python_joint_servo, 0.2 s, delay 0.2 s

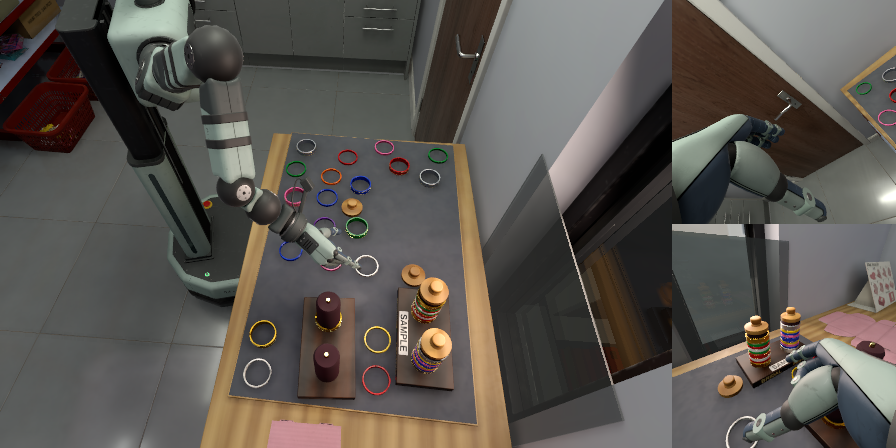R joints 142 35 -62 107 -46 29 34, 418 -608 168, 72 18 -67, 25 -97 1, 58, tips 12 -8 104, 13 88 104, 5 37 62, -8 34 55. L joints 153 2 64 78 72 -31 -16, 500 9 431, 0 0 -100, -100 0 0, 81, tips 13 10 103, 18 -89 104, 3 -89 105, -11 -90 102. Torso joints 762. Base. Camera 312 -1023 893, 11 55 -83, 98 -18 1
right.servo_j([2.478, 0.617, -1.076, 1.869, -0.806, 0.503, 0.594])
right.gripper.move(0.058)
right.move_thumb(0.012, -0.008, 0.104)
right.move_index(0.013, 0.088, 0.104)
right.move_middle(0.005, 0.037, 0.062)
right.move_ring(-0.008, 0.034, 0.055)
left.servo_j([2.678, 0.042, 1.118, 1.356, 1.250, -0.540, -0.275])
left.gripper.move(0.081)
left.move_thumb(0.013, 0.010, 0.103)
left.move_index(0.018, -0.089, 0.104)
left.move_middle(0.003, -0.089, 0.105)
left.move_ring(-0.011, -0.090, 0.102)
torso.move(0.762)
base.move(0.000, 0.000, 0.000)

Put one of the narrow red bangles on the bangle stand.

right.servo_j([2.417, 0.562, -0.906, 2.028, -0.873, 0.599, 0.386])
right.move_thumb(0.012, -0.008, 0.103)
right.move_ring(-0.008, 0.033, 0.055)
left.servo_j([2.679, 0.042, 1.119, 1.356, 1.250, -0.540, -0.274])
